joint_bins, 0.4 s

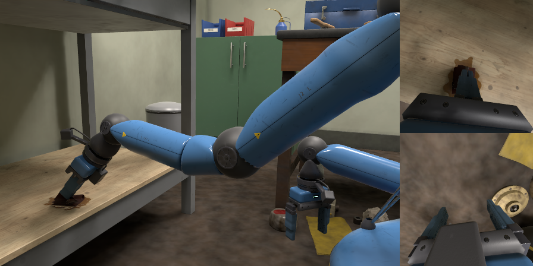R joints -41 18 85 0 -103 41, 432 89 157, 0 0 -100, 0 -100 0, 94. L joints 37 41 58 -13 -61 -159, 633 684 273, 37 53 -77, 82 -58 0, 2. Torso joints 16. Camera -259 666 590, 92 -35 -19, -36 -93 1

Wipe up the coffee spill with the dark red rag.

128 128 128 128 128 128 255 128 127 127 128 130 129 0 128
